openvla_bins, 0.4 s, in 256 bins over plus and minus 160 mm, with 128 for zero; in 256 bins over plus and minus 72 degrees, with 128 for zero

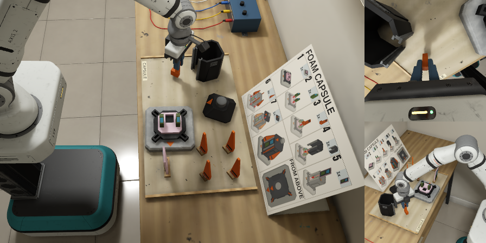R -13 -197 1050, -5 48 87, -49 75 -44, 13. Base. Camera 911, 4 -48 -87

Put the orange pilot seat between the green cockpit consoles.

126 122 67 130 108 96 2 128 128 128
